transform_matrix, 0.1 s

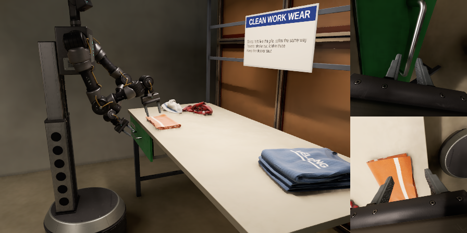R 494 -164 928, 20 4 -98, -97 -17 -20, 70. L 356 137 715, 71 12 -69, -68 -11 -72, 32. Base. Camera 295 -1889 1340, 19 95 -24, 98 -19 -1
right matrix: 0.170 -0.965 0.200 0.494 -0.986 -0.165 0.037 -0.164 -0.003 -0.203 -0.979 0.928; gripper: 0.070
left matrix: 0.164 -0.683 0.712 0.356 -0.986 -0.112 0.121 0.137 -0.003 -0.722 -0.692 0.715; gripper: 0.032
base: 0.000 0.000 0.000

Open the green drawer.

left matrix: 0.172 -0.687 0.706 0.368 -0.985 -0.121 0.123 0.140 0.001 -0.717 -0.697 0.703; gripper: 0.031
